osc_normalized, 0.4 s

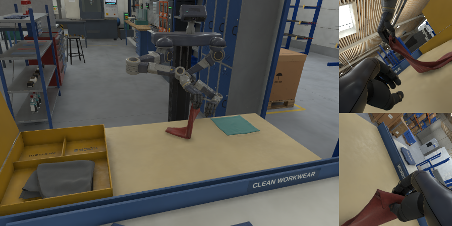R 508 -118 218, 31 -8 -95, 77 61 20, 2, tips 16 40 122, 21 56 124, 4 58 125, -13 54 122, -28 55 109. L 346 45 76, 57 -48 -67, -51 43 -75, 12, tips 15 -33 124, 21 -60 125, 4 -60 125, -13 -61 122, -28 -63 109. Base. Camera 1799 -703 809, -87 28 -41, 29 96 4

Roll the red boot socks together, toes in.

[-0.145, -0.093, -0.001, 0.000, 0.000, 0.000, 1.00, 0.000, 0.000, 0.000, 0.000, 0.000, 0.000, 0.000, 0.000, 0.000, 0.000, 0.000, 0.000, 0.000, 0.000, 0.000, 0.000, 0.000, 0.000, 0.000, 0.000, 0.000, 0.75, 0.000, 0.000, 0.000, 0.000, 0.000, 0.000, 0.000, 0.000, 0.000, 0.000, 0.000, 0.000, 0.000, 0.000, 0.000, 0.153, 0.094, 0.002]
